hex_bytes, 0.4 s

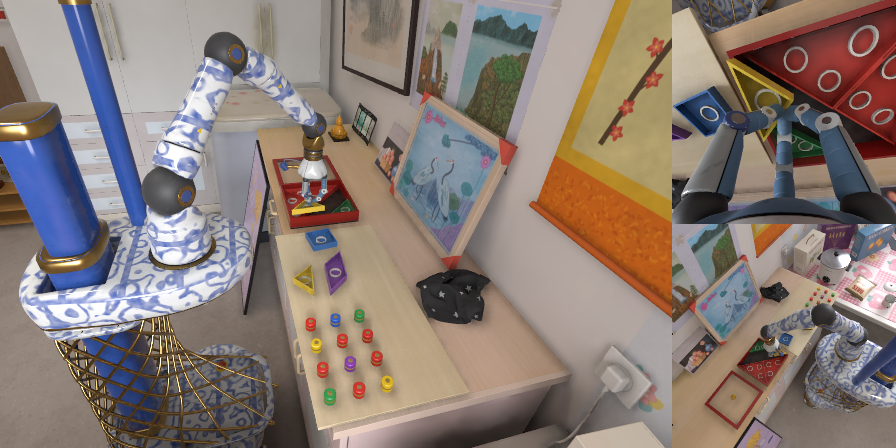R -56 648 1084, -3 100 -4, 50 5 86, 0, tips 0 -9 147, 6 4 146, -6 4 146. Base. Camera 723, 2 56 83, 100 -4 0

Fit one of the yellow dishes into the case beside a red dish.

7F081283C88682A7E1FF7800800800800800800800800800800800800
